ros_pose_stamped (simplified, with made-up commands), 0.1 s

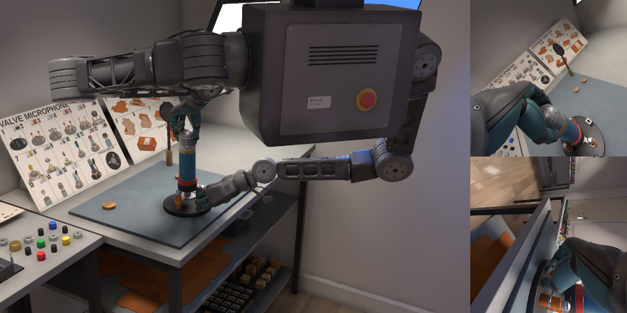R 357 168 37, 67 40 -62, -50 87 2, 4, tips 14 33 124, 15 61 126, 6 44 74, -10 40 66. L 416 202 233, -1 1 -100, -90 -44 0, 43, tips 15 -18 124, 24 -76 125, 6 -75 125, -10 -40 63. Base. Camera -975 498 738, 89 -28 -37, -29 -96 3
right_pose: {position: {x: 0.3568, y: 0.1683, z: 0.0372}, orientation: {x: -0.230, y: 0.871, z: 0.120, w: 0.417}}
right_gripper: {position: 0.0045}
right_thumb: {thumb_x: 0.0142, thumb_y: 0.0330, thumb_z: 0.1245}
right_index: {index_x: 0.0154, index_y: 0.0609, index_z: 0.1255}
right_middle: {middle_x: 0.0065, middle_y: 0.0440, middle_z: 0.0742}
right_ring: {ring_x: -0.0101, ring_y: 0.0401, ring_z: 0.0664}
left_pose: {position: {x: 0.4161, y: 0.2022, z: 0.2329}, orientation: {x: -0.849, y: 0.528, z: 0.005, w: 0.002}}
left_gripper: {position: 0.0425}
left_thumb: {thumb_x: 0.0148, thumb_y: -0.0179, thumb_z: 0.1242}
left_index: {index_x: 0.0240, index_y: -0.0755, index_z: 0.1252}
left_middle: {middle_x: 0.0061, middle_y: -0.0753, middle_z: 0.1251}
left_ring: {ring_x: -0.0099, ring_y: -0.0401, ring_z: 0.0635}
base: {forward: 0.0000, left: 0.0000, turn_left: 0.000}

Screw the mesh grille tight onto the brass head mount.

right_pose: {position: {x: 0.3550, y: 0.1634, z: 0.0236}, orientation: {x: -0.234, y: 0.875, z: 0.111, w: 0.408}}
right_gripper: {position: 0.0000}
right_thumb: {thumb_x: 0.0212, thumb_y: 0.0343, thumb_z: 0.1242}
right_index: {index_x: 0.0174, index_y: 0.0562, index_z: 0.1244}
right_middle: {middle_x: 0.0064, middle_y: 0.0439, middle_z: 0.0735}
right_ring: {ring_x: -0.0101, ring_y: 0.0401, ring_z: 0.0665}
left_pose: {position: {x: 0.4153, y: 0.2020, z: 0.2320}, orientation: {x: -0.776, y: 0.631, z: 0.008, w: -0.001}}
left_gripper: {position: 0.0275}
left_thumb: {thumb_x: 0.0168, thumb_y: -0.0399, thumb_z: 0.1192}
left_index: {index_x: 0.0230, index_y: -0.0635, index_z: 0.1232}
left_middle: {middle_x: 0.0061, middle_y: -0.0633, middle_z: 0.1221}
left_ring: {ring_x: -0.0099, ring_y: -0.0401, ring_z: 0.0605}
